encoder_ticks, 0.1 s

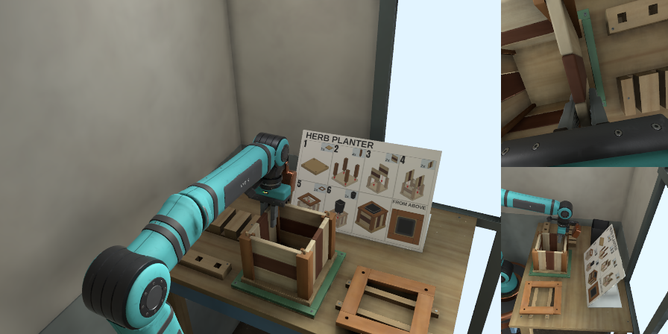R joints -17 -15 113 0 90 0, 454 122 132, -14 -4 -99, -29 96 0, 16. Camera -233 -598 958, 56 63 -54, 71 -70 -8
1853,1880,3331,2051,3071,2051,16

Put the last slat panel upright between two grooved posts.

1853,1880,3331,2051,3072,2051,34
